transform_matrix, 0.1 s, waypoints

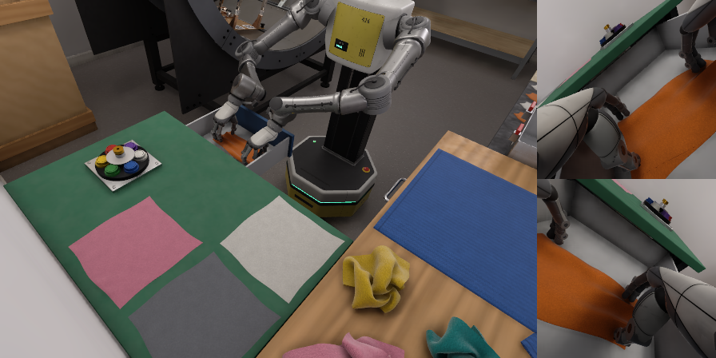R 671 -230 703, 0 0 -100, 99 -15 0, 56, tips 13 14 134, 25 85 135, 7 88 135, -11 44 70. L 698 -35 708, 12 -2 -99, -98 18 -12, 72, tips 12 -8 134, 25 -95 135, 7 -96 135, -11 -44 71. Base. Camera 1431 614 1593, -55 -43 -71, -66 75 6
right matrix: 0.149 0.989 0.001 0.671 0.989 -0.149 0.002 -0.230 0.002 0.000 -1.000 0.703; gripper: 0.056; thumb: 0.013 0.014 0.134; index: 0.025 0.085 0.135; middle: 0.007 0.088 0.135; ring: -0.011 0.044 0.070
left matrix: -0.183 -0.976 0.117 0.698 -0.983 0.182 -0.020 -0.035 -0.001 -0.119 -0.993 0.708; gripper: 0.072; thumb: 0.012 -0.008 0.134; index: 0.025 -0.095 0.135; middle: 0.007 -0.096 0.135; ring: -0.011 -0.044 0.071
base: 0.000 0.000 0.000

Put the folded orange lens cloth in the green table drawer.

right matrix: 0.149 0.989 -0.003 0.670 0.989 -0.149 0.003 -0.230 0.003 -0.003 -1.000 0.701; gripper: 0.055; thumb: 0.012 0.014 0.134; middle: 0.007 0.088 0.136
left matrix: -0.183 -0.977 0.114 0.696 -0.983 0.182 -0.017 -0.035 -0.004 -0.115 -0.993 0.706; gripper: 0.070; thumb: 0.011 -0.008 0.134; index: 0.025 -0.093 0.135; middle: 0.007 -0.095 0.135; ring: -0.011 -0.044 0.072
base: -0.001 0.000 0.000
